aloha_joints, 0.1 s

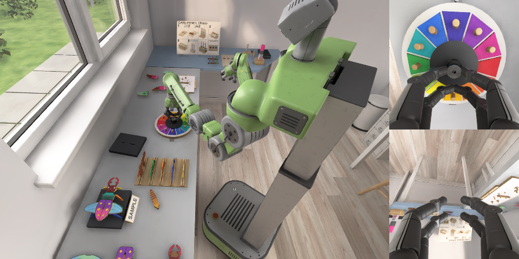R joints 28 -4 44 98 132 121 56, 527 -463 147, 51 -40 -76, 62 79 0, 25, tips 18 -21 146, 18 20 146, -18 20 146, -18 -20 147. L joints -20 24 51 32 129 136 7, 593 11 52, 0 0 -100, 79 61 1, 19, tips 19 17 145, 18 -18 146, -18 -4 141, -18 5 141. Torso joints 587. Base. Camera -72 652 840, 44 -56 -70, -78 -63 2
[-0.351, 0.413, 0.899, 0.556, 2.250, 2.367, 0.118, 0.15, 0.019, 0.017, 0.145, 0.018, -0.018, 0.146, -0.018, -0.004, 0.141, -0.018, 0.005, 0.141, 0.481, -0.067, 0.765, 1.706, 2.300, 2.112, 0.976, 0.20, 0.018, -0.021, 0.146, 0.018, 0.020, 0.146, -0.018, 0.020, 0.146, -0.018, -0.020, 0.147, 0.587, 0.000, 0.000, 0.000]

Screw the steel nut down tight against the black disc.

[-0.361, 0.358, 1.005, 0.485, 2.275, 2.333, -0.363, 0.03, 0.019, -0.014, 0.128, 0.018, 0.026, 0.118, -0.018, 0.024, 0.121, -0.018, -0.024, 0.121, 0.481, -0.068, 0.765, 1.707, 2.301, 2.112, 0.976, 0.20, 0.019, -0.021, 0.146, 0.018, 0.021, 0.147, -0.018, 0.020, 0.147, -0.018, -0.020, 0.147, 0.587, 0.000, 0.000, 0.000]
